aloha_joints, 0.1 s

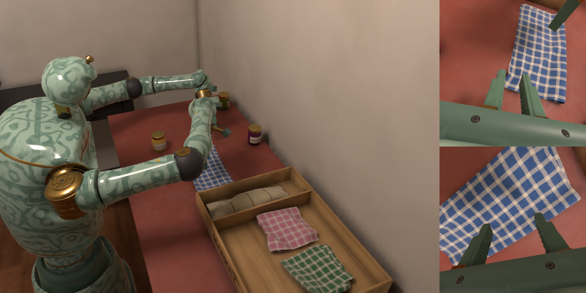R joints 114 13 -95 83 -119 112 57, 548 -39 74, -1 -6 -100, -41 -91 6, 62. L joints 92 36 -69 63 151 -94 141, 640 148 84, -4 -78 -62, -100 1 6, 22. Torso joints 202. Base. Camera 239 -1020 906, 28 75 -60, 93 -35 -1
[1.598, 0.626, -1.199, 1.098, 2.630, -1.634, 2.466, 0.20, 1.983, 0.230, -1.652, 1.441, -2.073, 1.960, 0.990, 0.56, 0.202, 0.000, 0.000, 0.000]

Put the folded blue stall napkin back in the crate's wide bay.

[1.598, 0.626, -1.199, 1.098, 2.630, -1.634, 2.466, 0.20, 1.969, 0.221, -1.649, 1.479, -2.062, 1.921, 0.904, 0.56, 0.202, 0.000, 0.000, 0.000]
